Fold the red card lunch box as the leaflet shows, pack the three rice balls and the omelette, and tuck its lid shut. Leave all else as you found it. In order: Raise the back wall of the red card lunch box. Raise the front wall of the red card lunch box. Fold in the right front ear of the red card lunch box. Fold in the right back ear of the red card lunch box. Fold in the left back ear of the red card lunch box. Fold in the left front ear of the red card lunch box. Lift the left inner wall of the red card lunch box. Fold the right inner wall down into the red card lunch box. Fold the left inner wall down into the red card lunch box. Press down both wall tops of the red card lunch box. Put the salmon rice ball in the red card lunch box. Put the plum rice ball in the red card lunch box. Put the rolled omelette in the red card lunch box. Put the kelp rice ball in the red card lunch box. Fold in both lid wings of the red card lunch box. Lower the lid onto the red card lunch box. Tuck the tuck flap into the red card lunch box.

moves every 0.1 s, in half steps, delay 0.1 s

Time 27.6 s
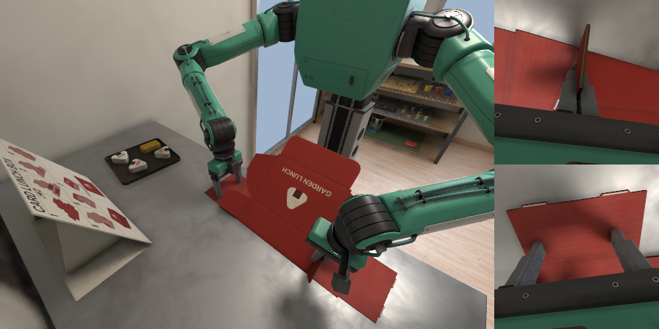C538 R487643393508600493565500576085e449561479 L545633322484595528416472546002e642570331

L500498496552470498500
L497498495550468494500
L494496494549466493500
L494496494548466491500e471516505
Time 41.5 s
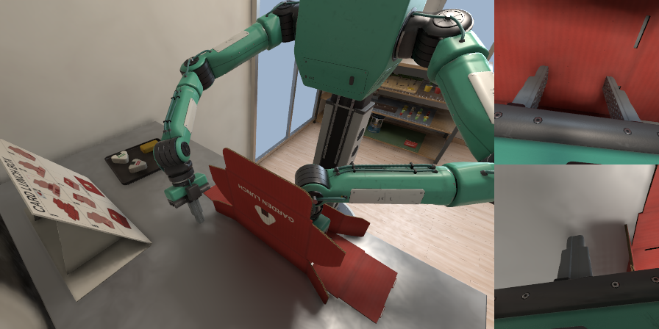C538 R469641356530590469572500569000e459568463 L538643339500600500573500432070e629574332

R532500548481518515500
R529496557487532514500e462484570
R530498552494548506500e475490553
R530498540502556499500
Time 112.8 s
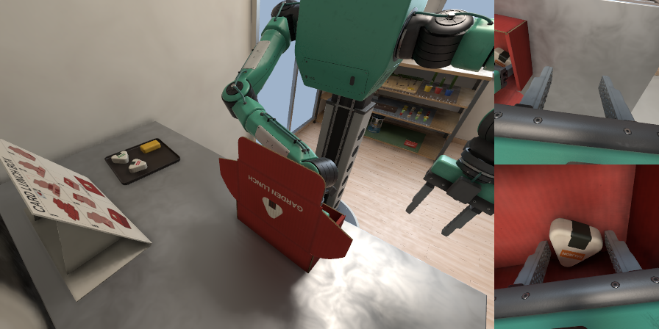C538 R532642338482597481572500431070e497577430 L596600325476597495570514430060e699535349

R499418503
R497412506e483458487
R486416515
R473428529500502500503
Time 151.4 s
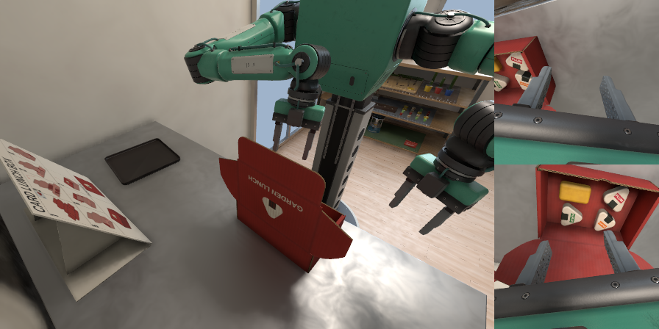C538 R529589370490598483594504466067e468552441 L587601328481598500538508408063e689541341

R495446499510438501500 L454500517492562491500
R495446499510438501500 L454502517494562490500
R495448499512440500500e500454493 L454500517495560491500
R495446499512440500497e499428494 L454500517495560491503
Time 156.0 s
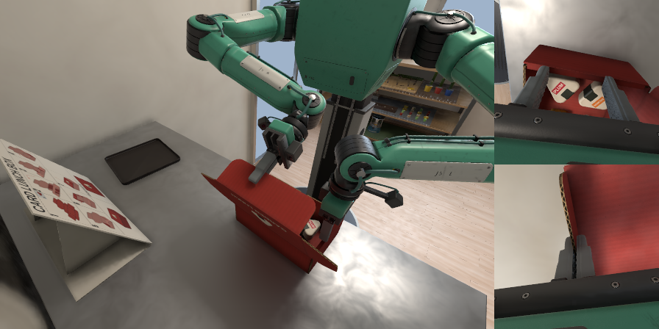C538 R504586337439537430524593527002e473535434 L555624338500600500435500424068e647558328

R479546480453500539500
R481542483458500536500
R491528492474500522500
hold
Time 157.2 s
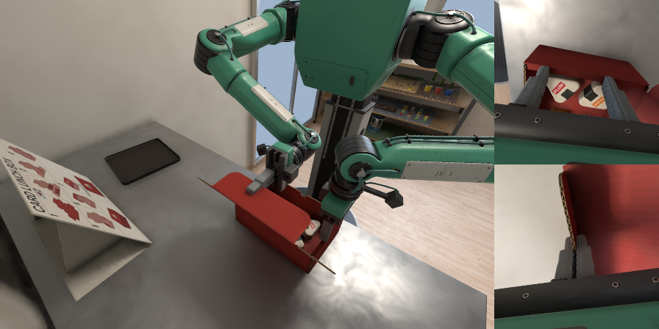C538 R504590337435511425507599509002e477541431 L555624338499600500434500424068e647558328

R524464534538500466523
R517476525526498478500
R511482515510498490523
R516484521502500496500
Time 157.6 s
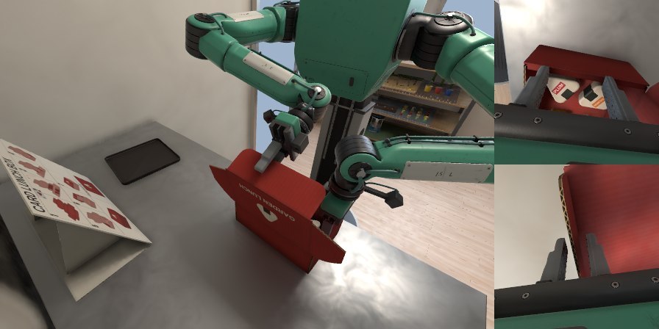C538 R509583343442546433530589534025e471532436 L555624338499600500434500424068e647559328

R522478531503500498500 L502500503
R529470546503500498500 L504472502
R525464559505498493505 L504438500
R502466571513496483500e459478545 L505410493501500502500e510462494
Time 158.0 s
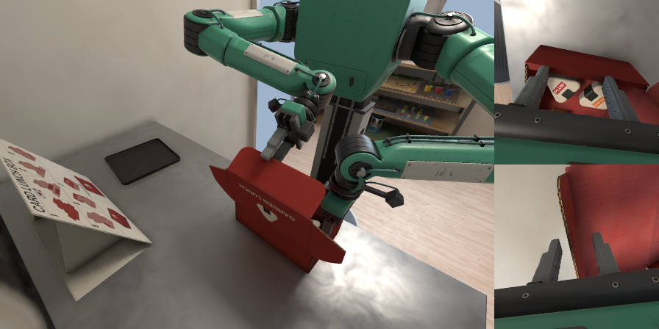C538 R515578350444550434533587537045e469529438 L556620337500600500434500424069e648557327

R471474577521492472504e433478576 L509402483505500504496e518456494
R442484575528490461500 L513400474507500508500e527460498
R427494570535488452504 L513400467507500508493e530462499
R425504550535488448500 L513404462509500508500
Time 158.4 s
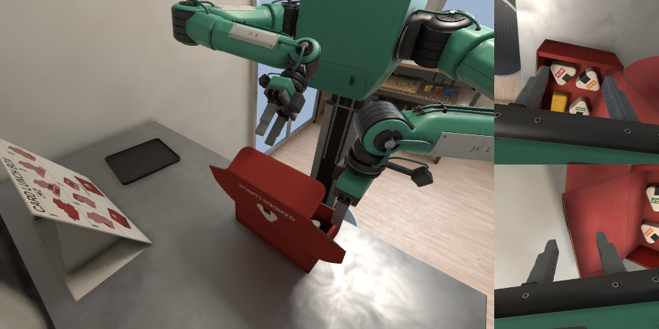C538 R509574364458568439546573551049e458526452 L558602334496600503434500424069e652550326

R430516527530488444500 L509412460512500509500
R433526504525490439500 L500434452519498512500
R434534490524494438505 L489458442527498515500
R433538483524494438500 L474486432535496517500
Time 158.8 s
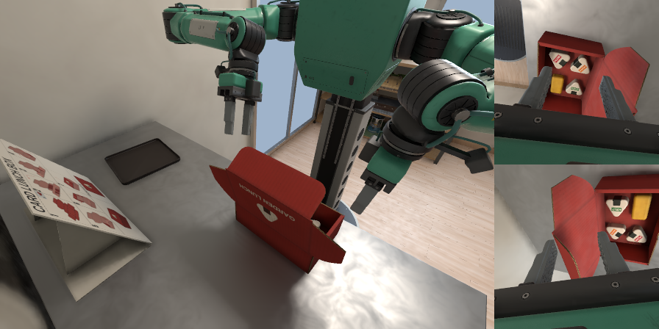C538 R494577370496589455563537568053e447532473 L559584324489599513435502424062e656544327

R436536481524492438500 L462510427541496518500
R435534484523494436500 L457522421546494520500
R441528486520494442500 L457522426544494521500
R464516493511496463500 L474516455529496514500e447516496
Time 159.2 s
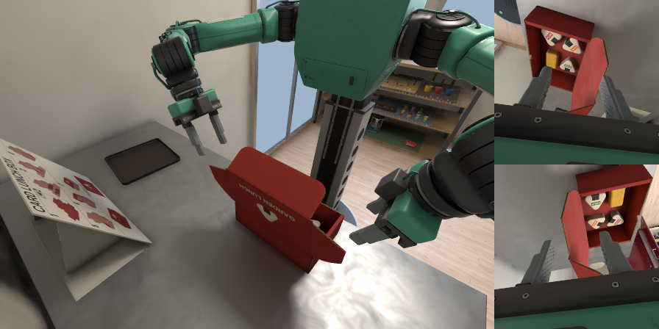C538 R480585366541587472567492573058e447544474 L552584308475588541436517425062e648548326

R490502499504498486503
R504494507
hold
hold
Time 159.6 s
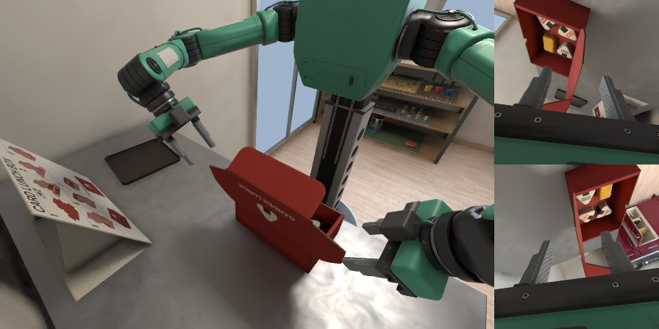C538 R475586365555580477563478574061e449549471 L549586302470581551436522426062e643550325

R497502499
hold
hold
hold
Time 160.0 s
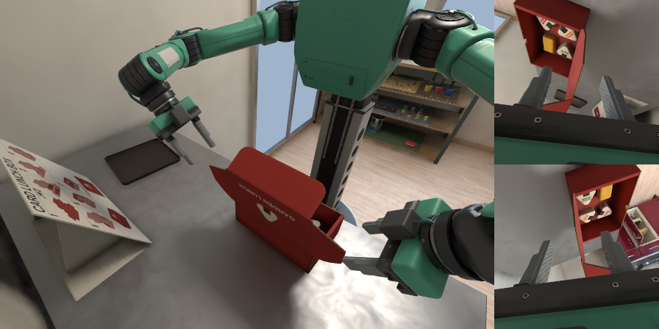C538 R475587365555580477563478574061e449549471 L548586301470581551436522426062e642550325

hold
L499498503
hold
R500498500
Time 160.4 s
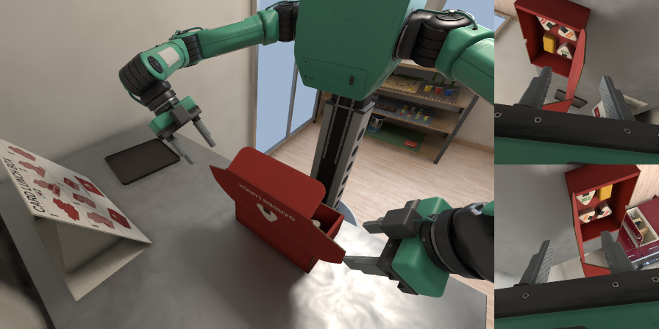C538 R475587365555580477563478574061e449549471 L548586302470581551436522426062e642550325

hold
hold
hold
R513520499501500502485 L489518513500500500483
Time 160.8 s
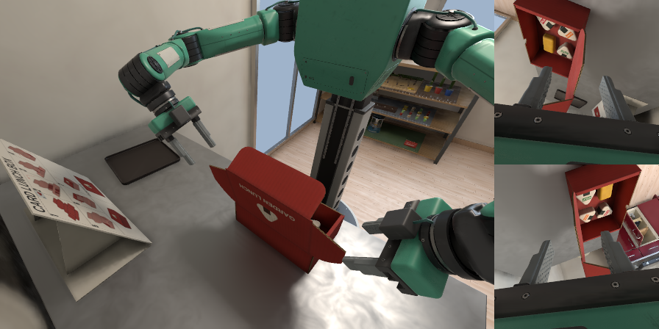C538 R475587365555580477563478574061e449548470 L548586302470581551436522426062e642550325

R526542492500500500470 L476540523499498498468
R532552488 L469550527
R528546488500498500470 L473544525499498498466
R519528496 L483528519
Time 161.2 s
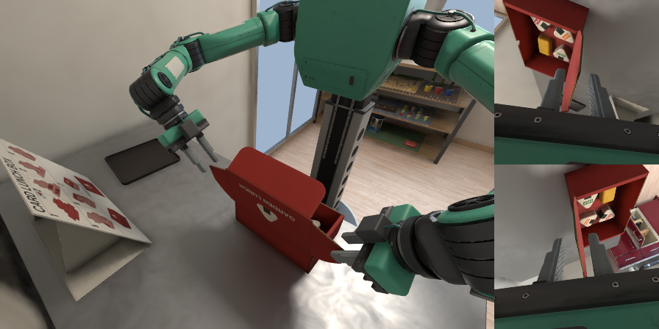C538 R480596362555580478563477574021e451553469 L543595305470581550437523426020e640553326

Re503500494
hold
R504504502500504500500 L498504504500496500500
R512502505503524505500 L499504510495476496500
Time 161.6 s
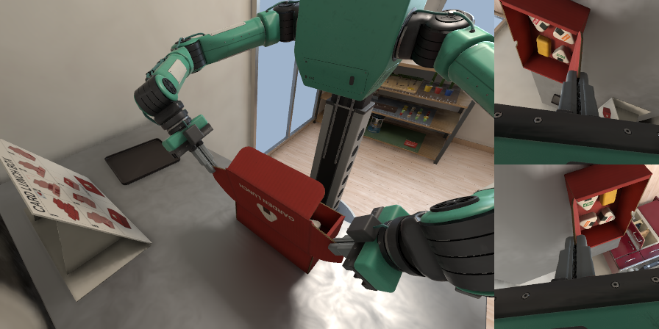C538 R481597362555580478563477574002e451553467 L543596307471581550437523426002e639555326

R519500510505544509500 L504502519492454493500
R527498515506554510500 L506500527489444493500e567488508
R530500513506558510500 L504500528489442493500
R528502509506558510500 L500502528490444494500
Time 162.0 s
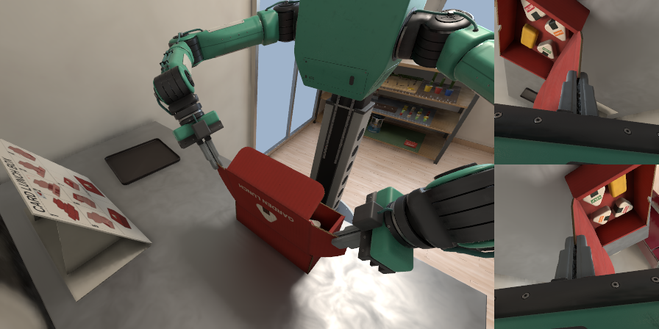C538 R484596365541585466585479548002e448551474 L545595310461586534465521409002e649553327

R529502506506558510500e493466504 L498504529490444494500
R532504507504558511500 L500504532488444495500
R534506506503556512500 L501506534487444498500
R534506506503556512500 L499506535488446500500
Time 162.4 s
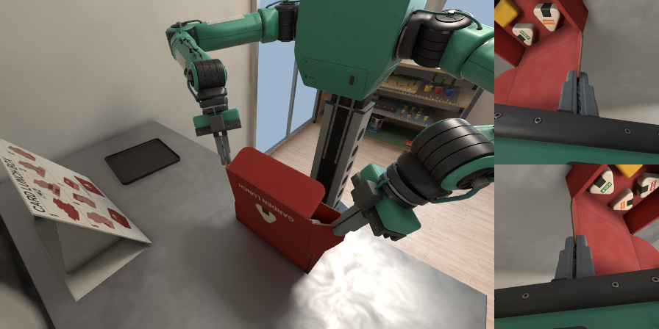C538 R490595367512589455599487502002e446542476 L546594316455589505512511401002e661549329

R534508503503558512500 L498506533488446500500
R533508502501558513500 L498508533488446503500
R533510502498556513500 L498510533487448505500
R534514503492556514500 L500514537486448508500
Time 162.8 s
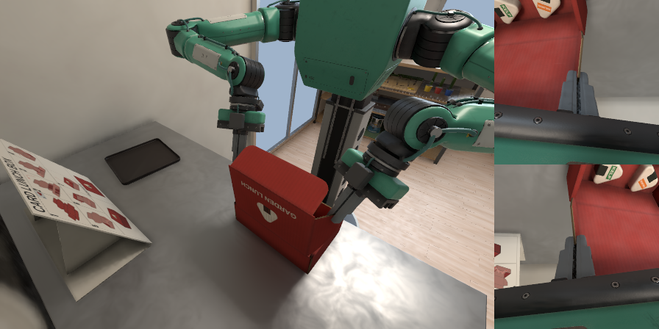C538 R497595367487588454594496465002e449541469 L546594322456588481546503411002e662550329

R535516508487554514500 L503516537485450513500e478522499
R535522512482548517500 L506522538481458520500
R534528515475540521500e538530446 L511528535477466525500
R532534523467526526500e537534456 L518538536471478530500
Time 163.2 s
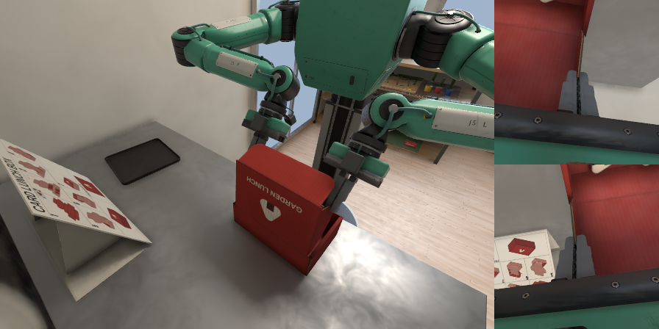C538 R505598369454575452572500431002e458545452 L547597331455574449575500434002e660557330

R530540529462512531500e535538464 L523542533466490533500
R528544532460504535500 L527548531464496534500
R525546532459502537500 L525548527463498535500
R524548530458502538500e549556465 L524550525461500536500
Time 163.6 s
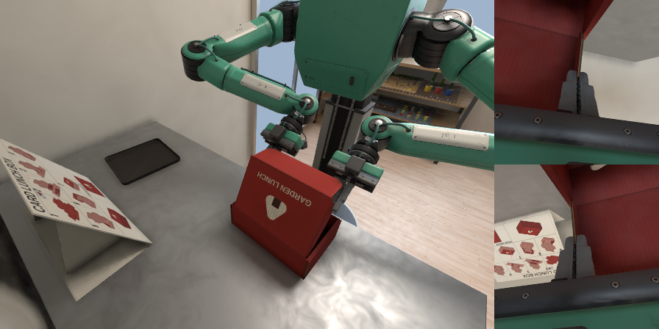C538 R511606374438549439569498428002e464552447 L552605336443547433577503436002e665566335

R520544527458500536500e553552465 L521548525464500534500
R513526518472500523500 L515530519477500520500
R505508509
L500500504502498499500
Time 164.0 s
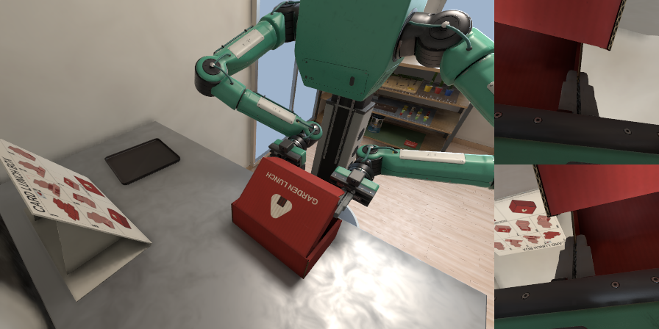C538 R514614378430520431570496428002e473562440 L555613340435518426576505435002e670577342

hold
hold
R496496498497500502512
R494496497497500502516
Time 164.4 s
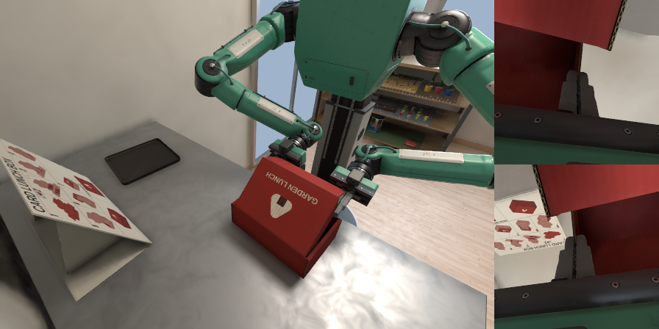C538 R514614378430520431570496428010e473562440 L555613340436519425577505436002e669577342

R506492510
R521490529500500500500
R517488546504498500500e485538534
R497486555508496498503e464548565
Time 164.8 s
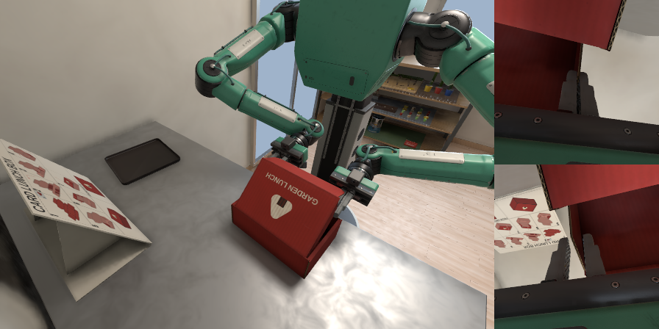C538 R517612381431520431570496429018e474563440 L555613340436519425577505436002e669577342

R473484557515492498500e446514570
R464476551524488498509e439468558
R470462531537484497500e442434543
R484450516551480496510e450416529
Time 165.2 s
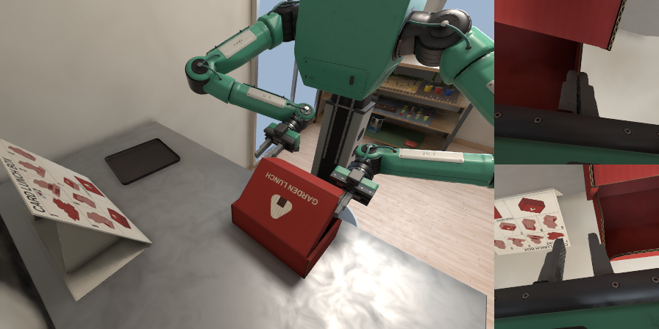C538 R512608392436532430575505434030e464566453 L555613340436519425577505436002e669577342

R493440508558478497500e459408521
R496438505561476497510e469404518
R498440501559474498500e476402514
R505446497558472497509
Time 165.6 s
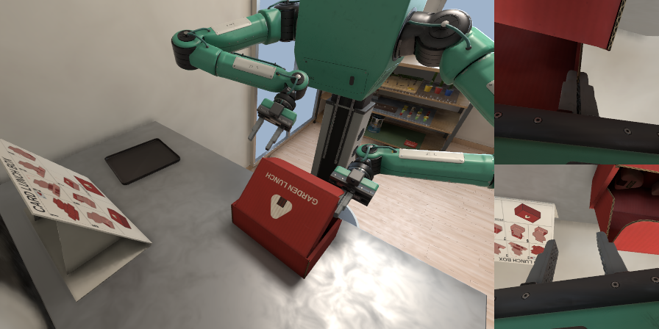C538 R510594393450565443586529458050e454541459 L555613340436519425577505436002e669577342

R514460485552466493500
R521472469547460489509
R525482460544454488500
R531488457544452488509
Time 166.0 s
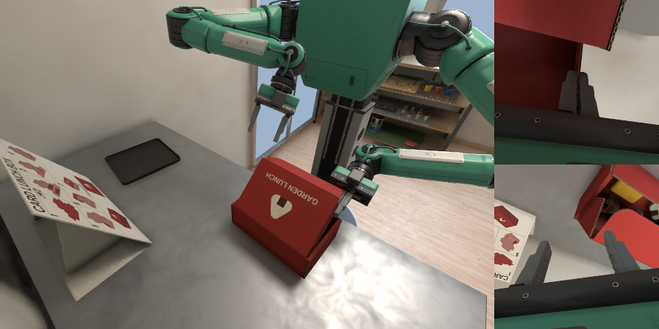C538 R513588387467584457594532491068e453531459 L555613340436519425577505436002e669577342

R531490457543452487500
R531486457543450487508
R529486458543450487500
R527488459540452486509
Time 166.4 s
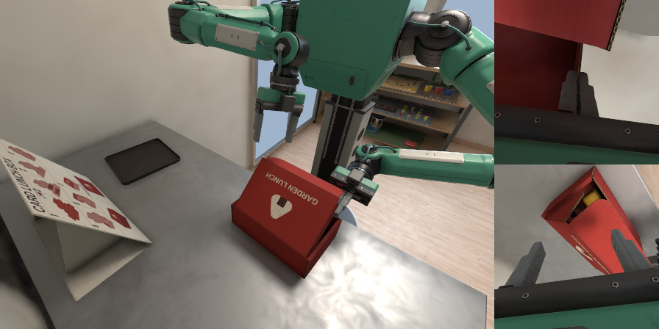C538 R519585377488597478592519534085e457526453 L555613340436519425577505436002e669577342

R529498458537458483500
R529514458532462484508
R531534457525470483500
R531550454521476481504
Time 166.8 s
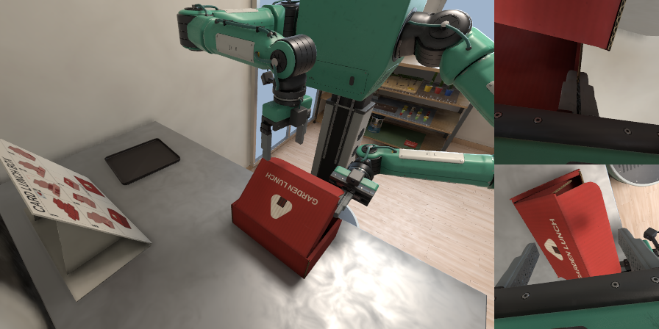C538 R525586367504600503578495562102e466529441 L555613340436519425577505436002e669577342

R530556455519480480500
R526554462515484482482 L498498501500500500512
R520550479513490486500e540534473 L496498498
R511542496508496491500e525530483 L494496497501500502506
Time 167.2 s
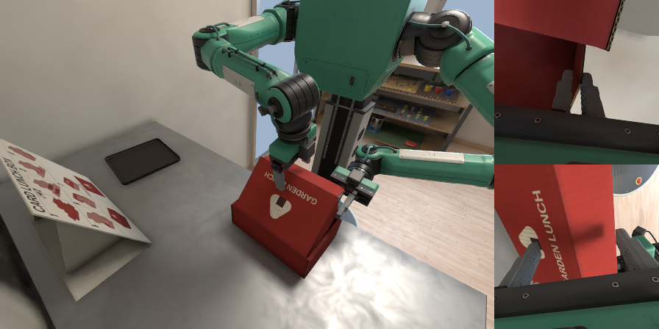C538 R532599358517597519567475570088e478540430 L555613340436519425577504436014e669577342

R505524504e510520494 L504492511
R501510506e503508498 L521490525500500500500
L541488523500502496500
R500500504 L552488507502506492500
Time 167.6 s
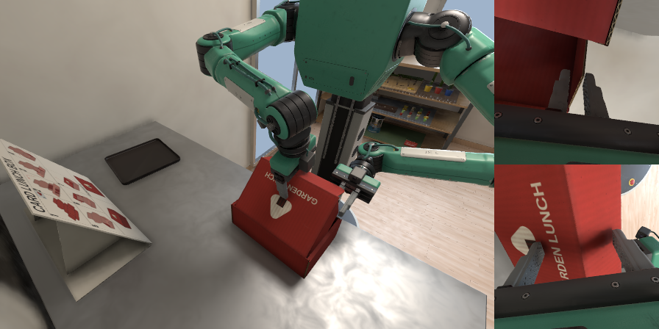C538 R533603357519596521565471570088e480543429 L558612342436519426576505436018e670577342

L553488483505510485500e562424499
L547490466505516476506e564406500
L529492458502526464500
L512494461504534454511
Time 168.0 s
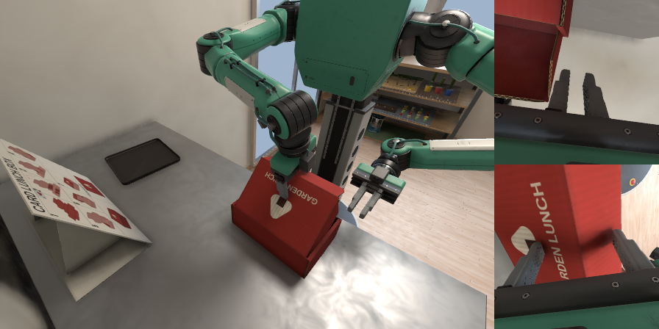C538 R533603357519596521565472570088e480543429 L568610337433531433570496429018e683562342

L501494465503540450500
L496496470502542448514
L496496472503542450500
L497496474503542450500
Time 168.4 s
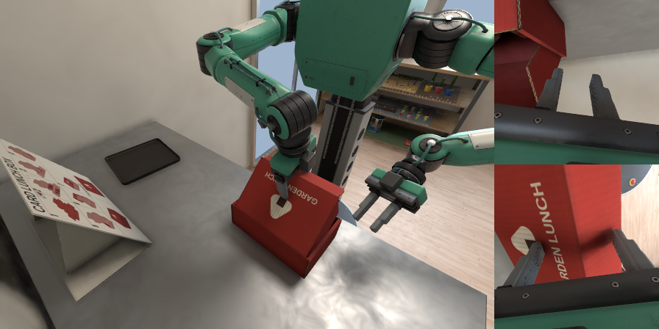C538 R533603357519596521565472570088e480543429 L569609329432557454541477412035e691546343

L495496475504542451506
L491498477504544451500
L482500480507550452507
L465502488509556456500
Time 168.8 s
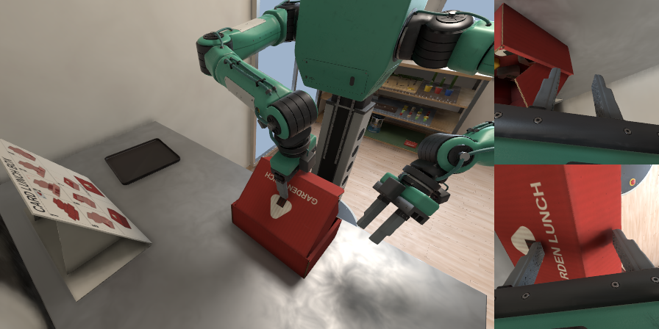C538 R533603357519596521565472570088e480543429 L567609323445580475502471404048e688541340

L450506494514560460507
L442506496516564463500e384498447
L444506500515560466504
L449510504514552471500
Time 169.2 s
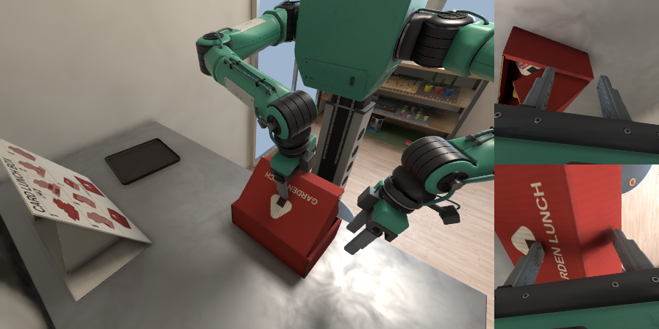C538 R532603357519596521565472570088e480543429 L555610320469595506448489415059e662541328

L458522508510540478500
L470536513506522487500
L479544516501508495500
L486540515
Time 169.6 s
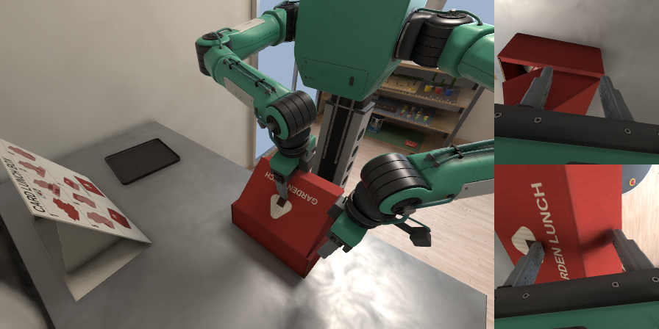C538 R532603357519596521565472570088e480543429 L548617322482597517432500426059e648543325

L490534510
L493528508
L497520506
hold
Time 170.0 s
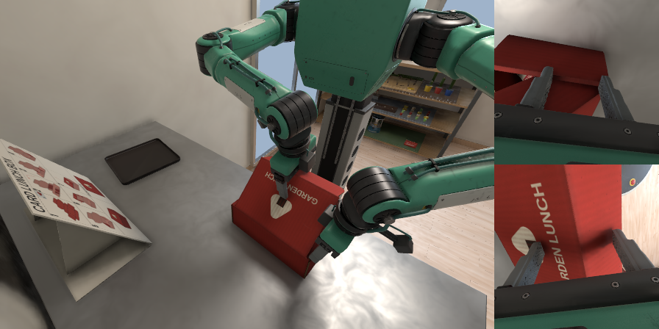C538 R533603358519596521566472570088e480543429 L546624323482597517432500426059e645547325

hold
R499510503485500513489 L500506504
R498522501469500527476
R497524499463500533500
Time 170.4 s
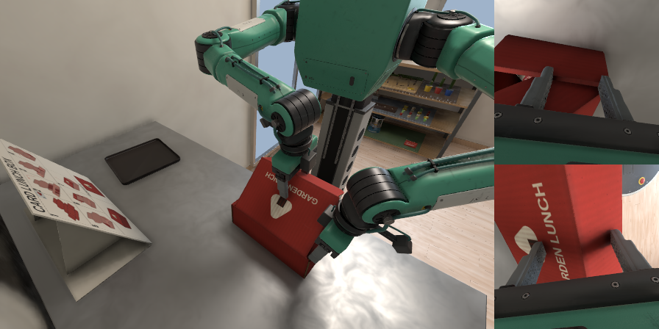C538 R532605357512598514567482572073e479542429 L546624323482597516432500426059e645547325

R497522499463500533485
R493520495465500532500
R493518495469500530500 L501506502
R497518499477500520500e506486494
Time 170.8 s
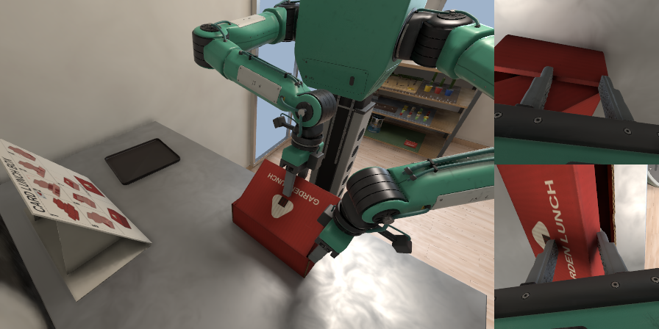C538 R532610357486598485567520571050e477538431 L546624324482597516432500427059e644547325

R503520505486500512503e503496498
R506522510498500504500e503508498
R511526515505500497505
R511528515512500489500
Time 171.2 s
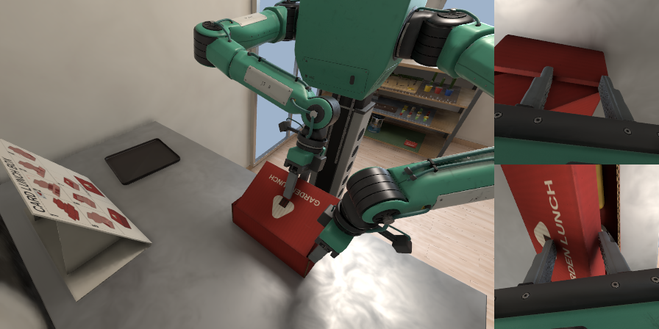C538 R533613358481596480566528570058e478537430 L546624324482597516432500427059e644547325

R511526515514500485500
R507520512514500488500
R505514509511500491515
R509514511511500491500
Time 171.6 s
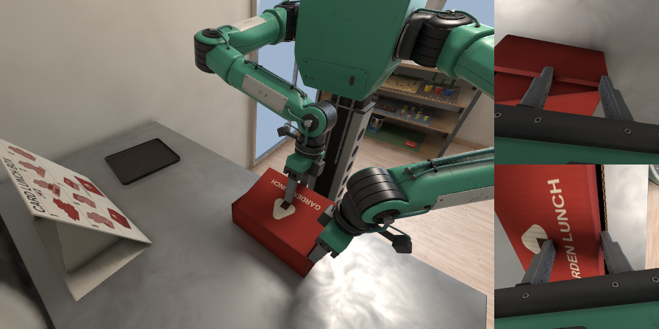C538 R535618360488599488567517572068e478541431 L546624324482597517432500427059e645547325

R512512516514500488507
R514518517514500485500
R510520513513500486500
R508520509511500491500
